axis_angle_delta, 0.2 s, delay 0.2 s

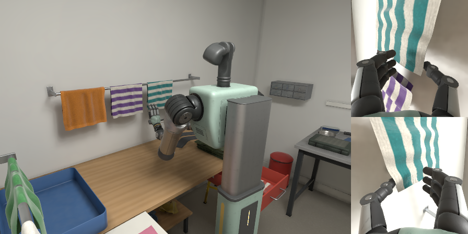R 780 -139 1129, 72 28 64, -59 -23 77, 59, tips 0 -39 145, 23 37 146, 0 38 146, -23 38 146. L 754 63 1121, 76 -3 65, 65 -2 -76, 59, tips 0 39 145, 23 -38 147, 0 -38 146, -23 -38 146. Base. Camera -687 726 1550, 81 -50 -30, -52 -85 1

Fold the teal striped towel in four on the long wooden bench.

right position: 0.1 0.0 1.5; rotation: -0.26 0.87 -0.42 0.1; gripper: 5.9; thumb: 0.0 0.0 0.0; index: 0.0 0.0 0.0; middle: 0.0 0.0 0.0; ring: 0.0 0.0 0.0
left position: 0.1 0.0 1.5; gripper: 6.0; thumb: 0.0 0.0 0.0; index: 0.0 0.0 0.0; middle: 0.0 0.0 0.0; ring: 0.0 0.0 0.0
base: 0.0 0.0 0.0
